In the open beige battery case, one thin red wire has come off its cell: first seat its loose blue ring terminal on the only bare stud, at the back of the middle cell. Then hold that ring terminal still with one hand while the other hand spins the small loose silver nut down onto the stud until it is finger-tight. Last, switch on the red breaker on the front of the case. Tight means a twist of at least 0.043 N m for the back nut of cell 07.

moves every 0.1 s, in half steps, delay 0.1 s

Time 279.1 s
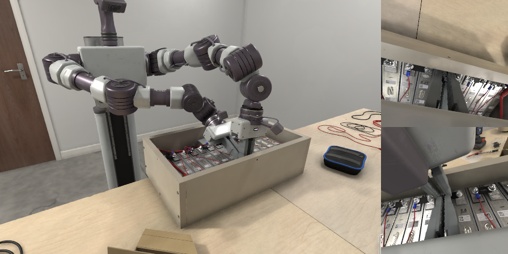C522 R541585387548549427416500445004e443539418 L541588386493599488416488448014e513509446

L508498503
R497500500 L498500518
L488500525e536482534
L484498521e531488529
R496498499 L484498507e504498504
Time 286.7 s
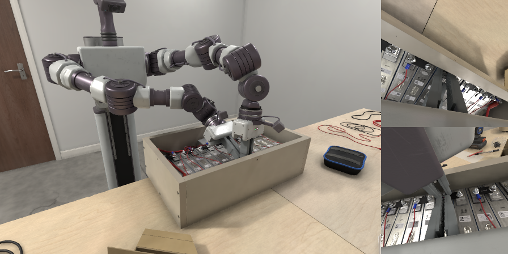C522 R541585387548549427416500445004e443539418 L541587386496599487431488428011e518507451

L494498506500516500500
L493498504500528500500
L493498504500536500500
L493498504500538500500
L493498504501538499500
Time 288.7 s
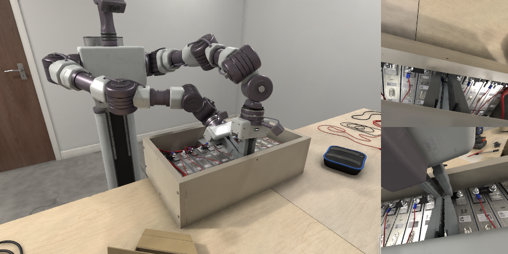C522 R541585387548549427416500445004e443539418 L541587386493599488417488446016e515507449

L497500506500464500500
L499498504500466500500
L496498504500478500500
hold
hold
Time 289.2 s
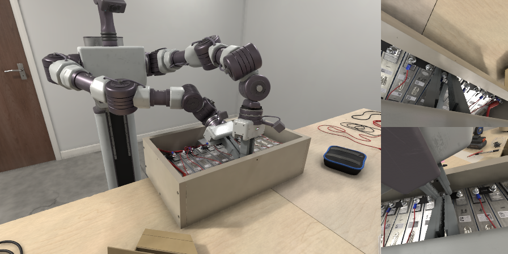C522 R541585387548549427416500445004e443539418 L542587386496599487431488428016e518507451

L493498504500500500484
hold
hold
hold
hold
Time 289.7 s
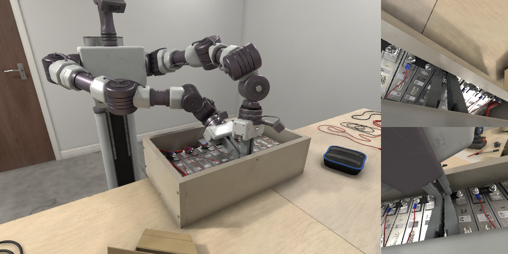C522 R541585387548549427416500445004e443539418 L541587386496599487432487428012e518507451

hold
L494498506500504500500
L494498506500516500500
L494498506501528499500
L493498504501536499500
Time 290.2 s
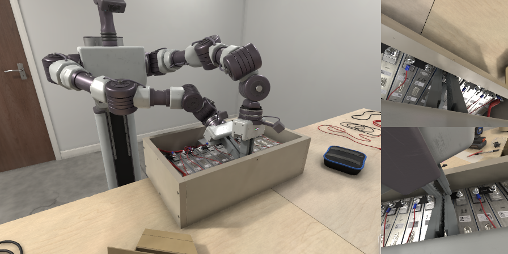C522 R541585387548549427416500445004e443539418 L541587386495599487425488435011e517507450

L493498504500538500500
L493498504500540500500
L493498504500538500500
L494498503499538499500
L494498503499534499500
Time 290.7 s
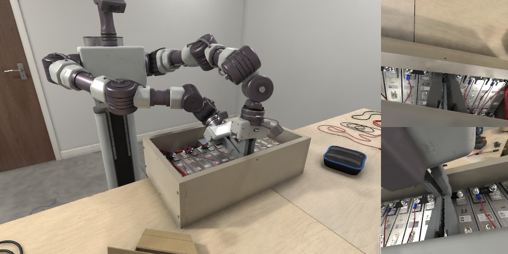C522 R541585387548549427416500445004e443539418 L540587386491599490408488463011e513507447

L496498504500524500500
L496498504500510500510
L496498504499502499505
hold
hold
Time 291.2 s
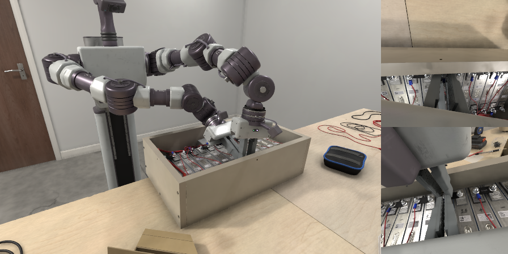C522 R541585387548549427416500445004e443539418 L541587386490599490405488472016e513506447

L493500504500498500500
L496500504500486500500
L496500504500472500500
L497498506500464500500
L497498506500462500500
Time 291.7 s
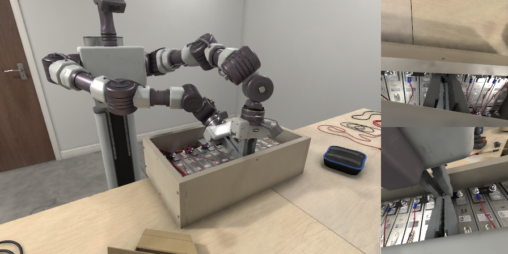C522 R541585387548549427416500445004e443539418 L541587386492599489410488457016e515507448

L496500504500464500500
L497500503500464500500
L499500504500464500500
L497498506500466500500
L496498504500478500500
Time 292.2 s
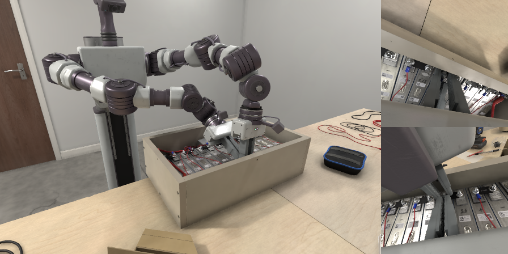C522 R541585387548549427416500445004e443539418 L541587386496599486429488431016e518507451

hold
L493498504
L493498504500500500484
hold
hold
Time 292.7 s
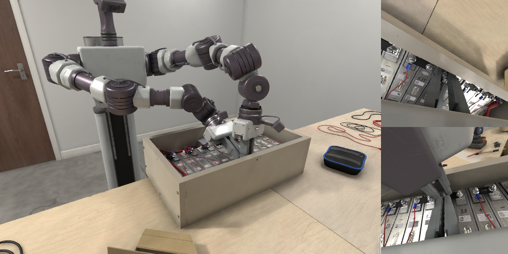C522 R541585387548549427416500445004e443539418 L541587386496599486432487428013e518507451

hold
hold
hold
L494498506501504501500
L494498506501516501500
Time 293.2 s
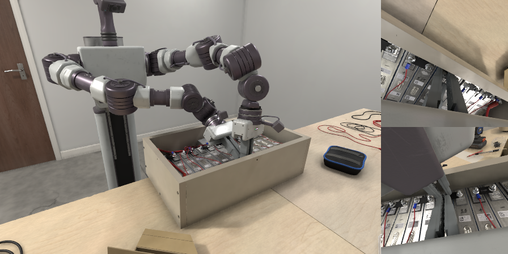C522 R541585387548549427416500445004e443539418 L541587386496599486431487428011e518507451

L494498506501530499500
L493498504501536499500
L493498504500538500500
L494498503500540500500
L494498503499538499500
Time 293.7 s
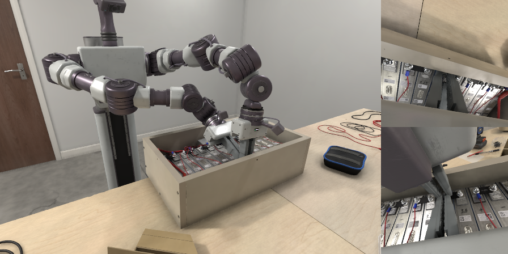C522 R541585387548549427417500445004e443539418 L541587386492599489414487451011e514507448

L494498503499538499500
L493498504500536500500
L496498504500522500500
L496498504500508500510
L496498504500502500505
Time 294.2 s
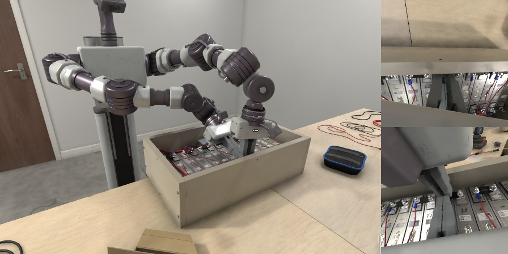C522 R541585388548549427417500445000e443539418 L540587386490599491405487472011e512507447

hold
hold
L494500503500498500500
L497500503500486500500
L499500504500472500500
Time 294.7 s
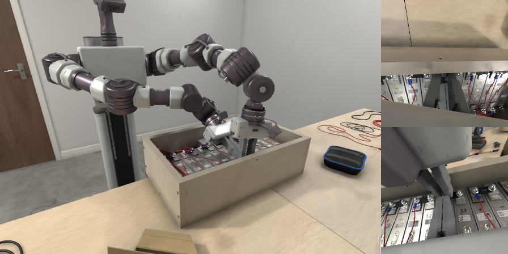C522 R541585387548549427416500445000e443539418 L540587386490599490406488469016e512507447

L499498504500464500500
L499498504500466500500
L497500503500478500500
hold
L494500503
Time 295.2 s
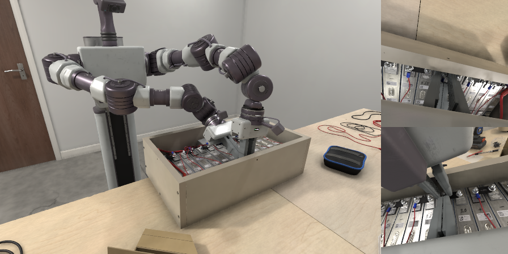C522 R541585387548549427416500445000e443539418 L541587386492599488415487449016e515507448

hold
R497500497500500500510
R497500497500500500508 L497498503
R497498497499500499500 L497498500
R499496499490500493500
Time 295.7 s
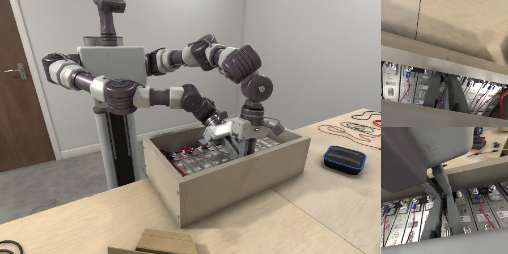C522 R541585387548549427416500445014e443539418 L541587386492599488415487449016e514507448

R499492499482500487500
R497494500485500490500
hold
L496498504
R496496501501500499486
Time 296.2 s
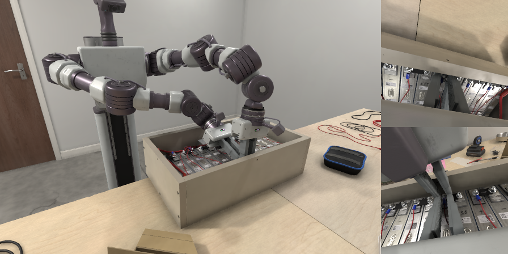C522 R541584387550539423416500445014e442540418 L541587385492599488415487449016e514507448

hold
hold
hold
hold
hold
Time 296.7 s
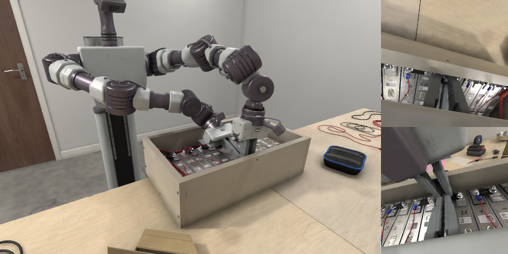C522 R541584387551539423416500445004e442540417 L541587385492599488415487449016e514508447

hold
L494498506
hold
hold
L496498504500484500500
L496498504500470500500
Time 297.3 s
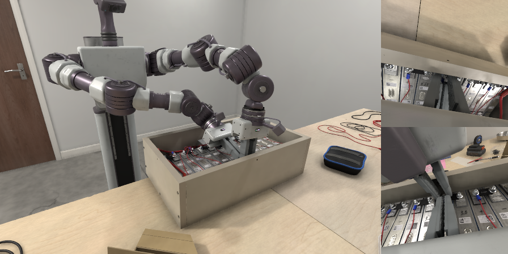C522 R541584387551539423416500445004e442540417 L541587385492599488415487448016e514508448

L496500504499464499500
L497500506500466497500
L497498506500478500500
hold
L493498504500498500500
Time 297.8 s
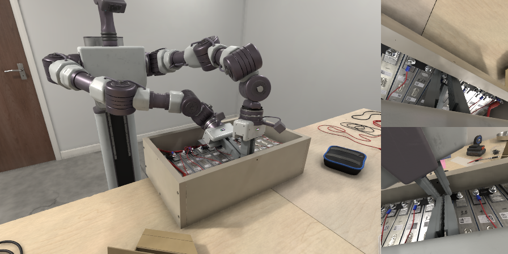C522 R541584387551539423416500445004e442540417 L542587386496599487431487429016e516508449

L493498504501500499484
hold
hold
hold
hold
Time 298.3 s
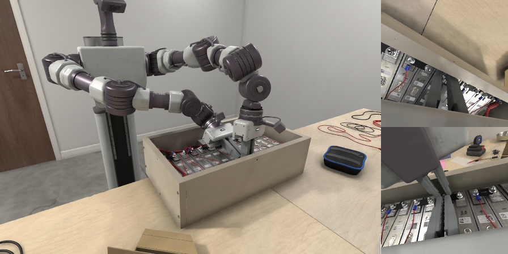C522 R541584386551539423416500445004e442540417 L542588385496599487431488429012e516508449

hold
L496498504499502499500
L496498504499514499500e496502496
L493498504500528500500
L493498504500536500500
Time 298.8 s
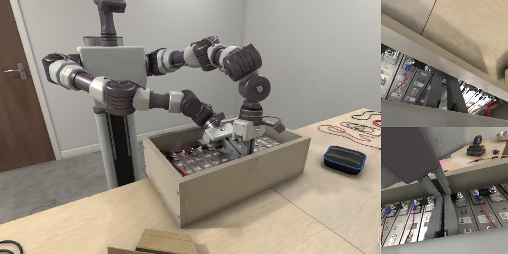C522 R541584387551539423416500445004e442539417 L541587385495599487427488433011e515507449

L493498504500536500500
L493498504500536500500
L493498504500536500500
L493498504499538499500
L493498504499536499500
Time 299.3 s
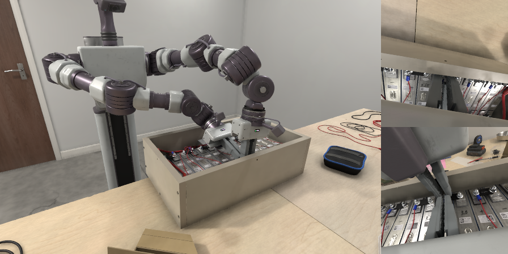C522 R541584387551539423416501445004e442539417 L541587385491599490409488460011e512507446

L493498504500522500500
L494498506500508500510
L494498506500502500505
hold
hold
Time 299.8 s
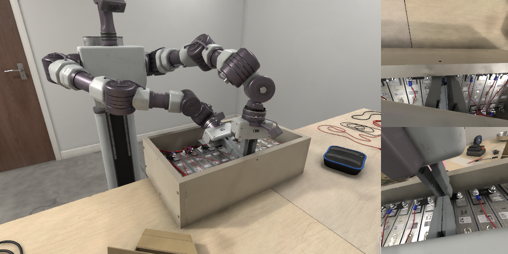C522 R541584387551539423416500445000e442539417 L540587385490599491405488473016e511507446

L494500503500496500500
L497500503500484500500
L497498503499472499500
L499498504499466499500
L499498507500464500500
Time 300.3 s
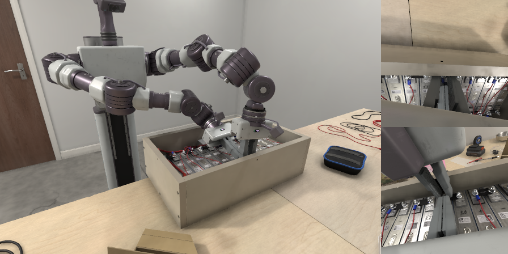C522 R541584387551539423416500445000e442539417 L541587385492599489409488460016e513507447

L497500506500462500500
L497500506500462500500
L497498506500464500500
L497498506500468500500
L497498506500478500500
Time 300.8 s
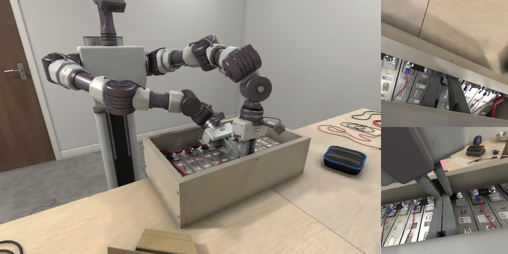C522 R541584387550539423416500445000e442539417 L541587385495599487427488433016e516508449

hold
hold
L494498503500502500484
hold
hold
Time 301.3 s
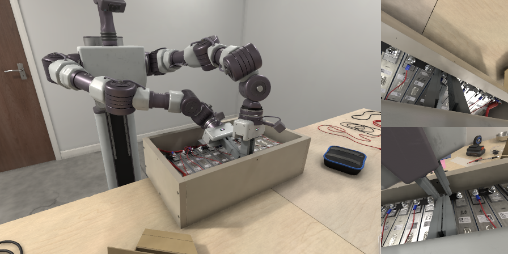C522 R541584387551539423416500445000e442539417 L542587385496599487431488429014e516508449

hold
hold
hold
L496498504500502500500
L496498504500514500500
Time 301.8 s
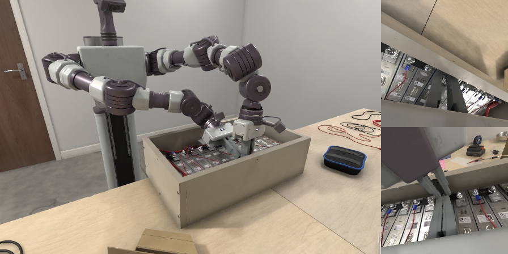C522 R541584387551539423416500445000e442539417 L541587385496599487431488429011e516508449

L494498503499528499500
L494498503500536497500
L493498504500536500500
L493498504500536500500
R494498500 L493498504500536500500
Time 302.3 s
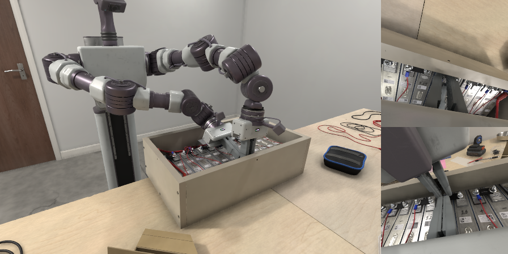C522 R541584387551539423416501445000e442539417 L541587385492599488415487448011e513507447

L493500504500538500500
L493500504500534500500
L493500504499522499500
L496500504499510499510
L496500504500502500505
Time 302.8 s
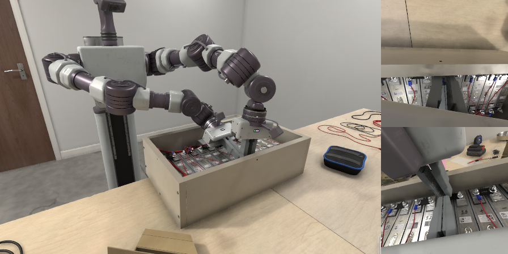C522 R541584387551539423416501445000e442539418 L541587385490599490405488472011e512507446

hold
L494498503
L493498504500498500500
L496498504500486500500
L497498506499472499500
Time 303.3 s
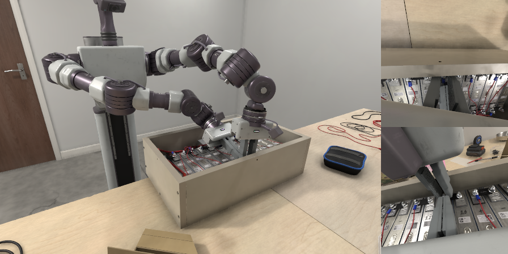C522 R541584387550539423416500445000e442539417 L540587385490599491405488471016e511507446

R497498500 L497498506499464499500
L497498506500466500500
L497500506500478500500
hold
L496498504
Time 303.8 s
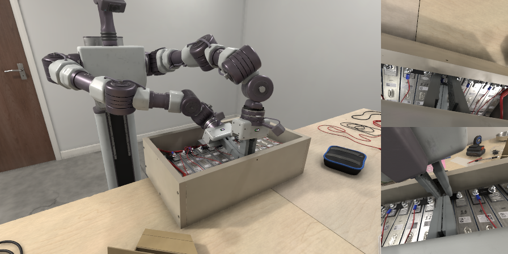C522 R541584387551539423416500445000e442539417 L541588385493599488415488449016e514507448

hold
hold
R497498503
R496498504500500500510 L496498501
R496498504500500500508
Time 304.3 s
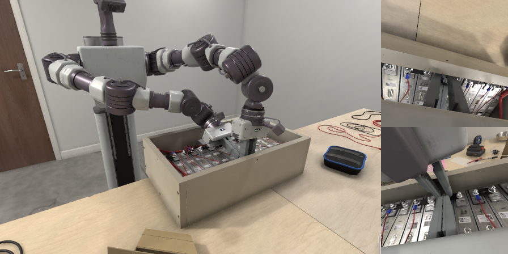C522 R541584387550539423416500445004e442540418 L541587385493599488415488449016e514507448

hold
hold
hold
R497498500
R500498497
R501496496
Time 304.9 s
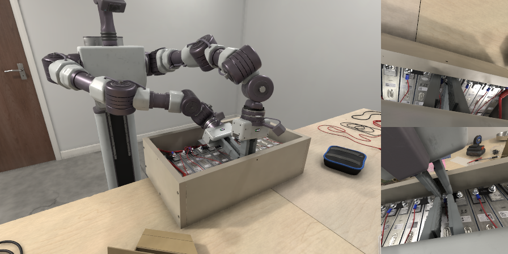C522 R541584387550539423416500445014e442539418 L541587385493599488415488449016e514507447

R501496496
hold
hold
hold
R496498501500500500486
hold
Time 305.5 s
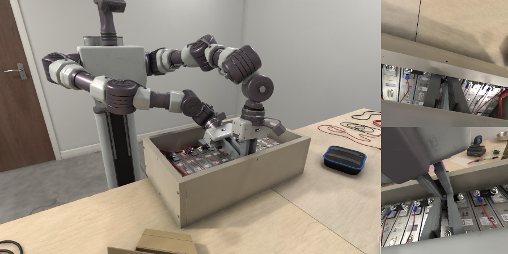C522 R542584386550539423416500445014e443539418 L541587385493599488415488449016e514507447

hold
hold
hold
hold
L494500506500494500500
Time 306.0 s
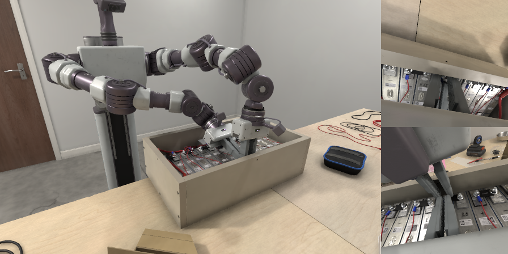C522 R542584386550539423416500445004e443539418 L541587385493599488415488449016e514507447

L496500507500484500500
L496498507500476500500
L497498506500474500500
L496498504500480500500
L496498504500488500500
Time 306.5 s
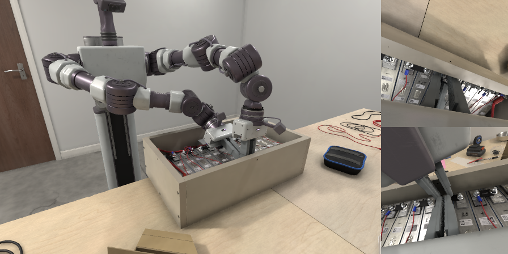C522 R542584386550539423416500445004e443539418 L542587385495599487425488435016e515508448

L494498506
hold
L494498506500502500484
R496496501
hold
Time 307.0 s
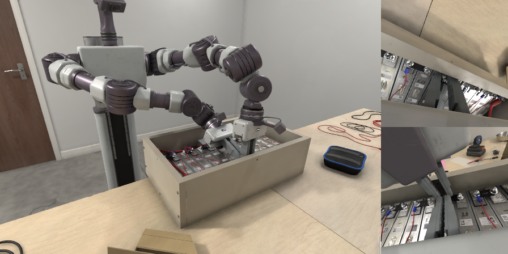C522 R542584386550539423416500445004e443539418 L542588385495599487426488434012e515508449

hold
hold
hold
L494496506500506500500
L493496504500520500500
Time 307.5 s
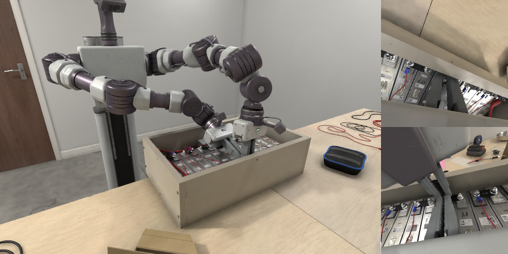C522 R542584386550539423416500445004e443539418 L542588385495599487425488435011e515508448

L493496504499532499500
R496496501 L491498503499536499500
L491498503500536500500
L491498503500536500500
L493498504500528500500
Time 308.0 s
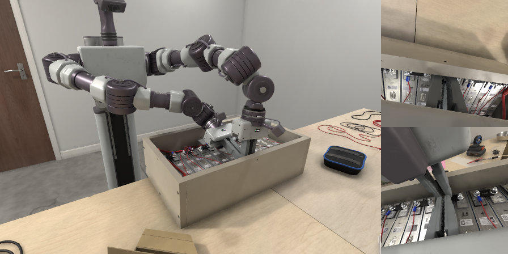C522 R542584386550540423416500445004e443539418 L541587385491599490409488460011e512508446

hold
L494498506500504500500
hold
hold
L494498506499500499510
L494498506499500499505
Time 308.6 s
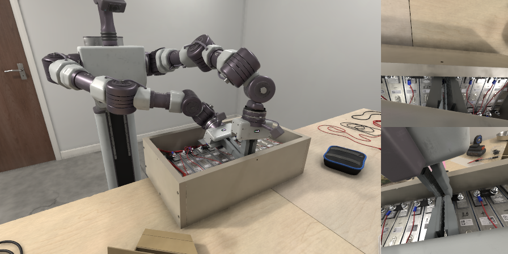C522 R542584386550539423416500445004e443539418 L541588385491599491407488466011e512507446

hold
hold
R496498501 L493498504500492500500
L496498504500480500500
R496500501 L497498506500472500500
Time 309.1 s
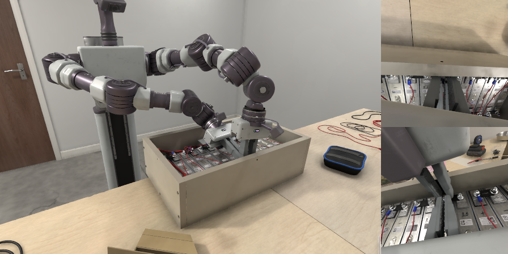C522 R542584386550539423416500445004e443539418 L541587385492599490408488462016e512507446

R496502501 L497500506500474500500
R496504501 L496500504500484500500
hold
L496498504500498500500
L496498504
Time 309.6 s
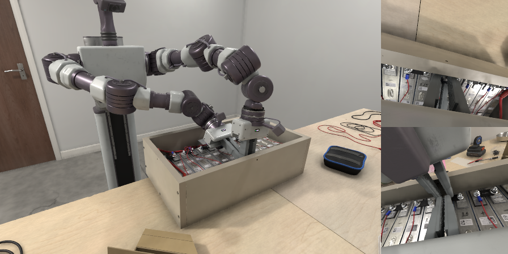C522 R542584386551539423416500445004e443539418 L541587385493599489415488449016e513508447

hold
hold
hold
R496508501 L496498504500490500500
R496510501 L497498506500480500500
R494512503 L497500506500474500500
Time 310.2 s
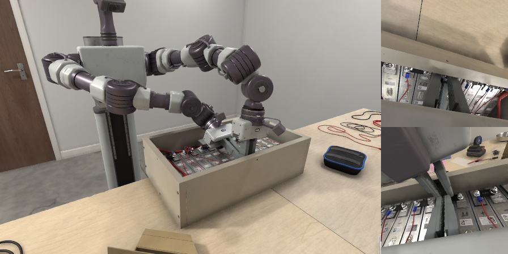C522 R541584386551538423416500445004e443539418 L541587385494599488419488443016e513508447

R496512501 L499500504500474500500
L497500503500482500500
hold
hold
L496500504500502500484
hold
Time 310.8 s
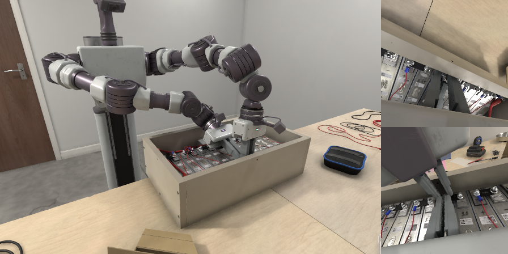C522 R541584386551538423416501445004e443539418 L541587385495599487427488433016e515508448

L496498504500500500500
hold
hold
hold
L497498503500502500500
